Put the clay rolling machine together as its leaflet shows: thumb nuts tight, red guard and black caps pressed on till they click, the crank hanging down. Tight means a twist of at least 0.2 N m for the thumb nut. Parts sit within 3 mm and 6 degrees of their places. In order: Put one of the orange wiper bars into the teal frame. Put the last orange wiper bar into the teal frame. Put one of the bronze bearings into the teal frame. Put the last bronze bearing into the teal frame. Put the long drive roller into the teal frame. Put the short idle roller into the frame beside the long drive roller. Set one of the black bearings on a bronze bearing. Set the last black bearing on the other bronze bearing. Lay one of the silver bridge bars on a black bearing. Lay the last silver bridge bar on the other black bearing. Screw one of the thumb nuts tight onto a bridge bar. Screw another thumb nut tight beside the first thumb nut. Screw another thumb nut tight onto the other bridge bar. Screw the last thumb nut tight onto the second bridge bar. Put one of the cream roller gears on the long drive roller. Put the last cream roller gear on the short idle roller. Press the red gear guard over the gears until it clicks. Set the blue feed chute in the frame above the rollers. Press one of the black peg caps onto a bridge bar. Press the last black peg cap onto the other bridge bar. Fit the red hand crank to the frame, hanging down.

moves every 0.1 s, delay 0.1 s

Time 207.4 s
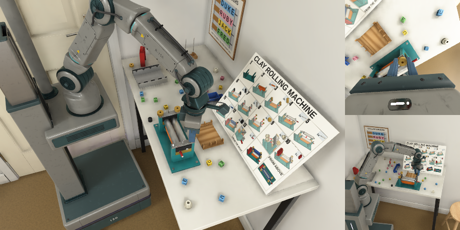C546 R514672388499600499481499402024e451583441

R500504500
R499504500
hold
hold
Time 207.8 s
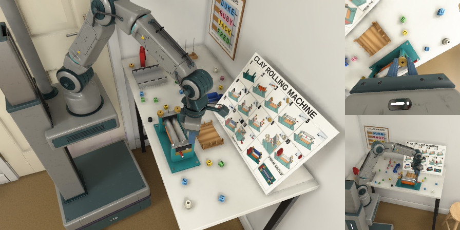C546 R514674388499600499481499402024e451583441

R500501500500517500500
R500501500500535500500
R500501500500547500500
R500501500500554500500
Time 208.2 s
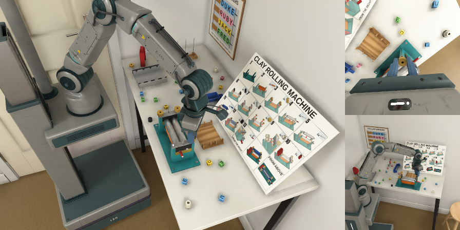C546 R514674388499600499458499409024e452584442

R500501500500558500500
R500501500500558500500
R500501500500558500500
R500501500500559500500
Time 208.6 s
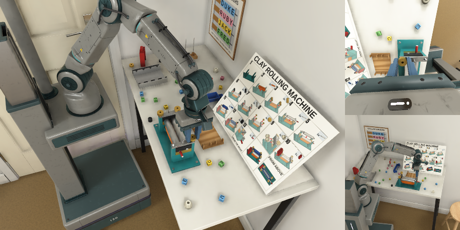C546 R514674388499600500405499469024e456585446

R500501500500559500500
R500501500500558500500
R500501500500558500500
R500501500500559500500
